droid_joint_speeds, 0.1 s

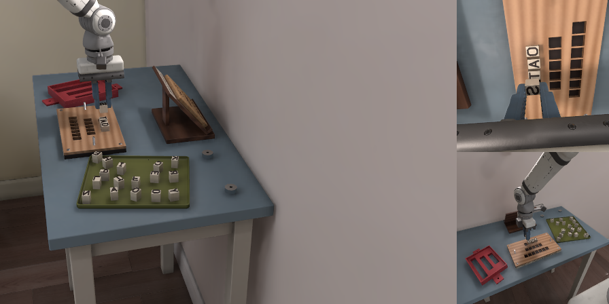R joints -24 26 112 0 42 113, 503 197 933, 0 -1 -100, -100 -2 0, 19. Torso joints 496. Base. Camera 368 -1226 1596, 28 82 -49, 95 -30 5

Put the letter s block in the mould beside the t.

[-0.05, 0.11, 0.02, 0.00, -0.14, 0.05, 0.92, 0.000, 0.000, 0.000, 0.00]
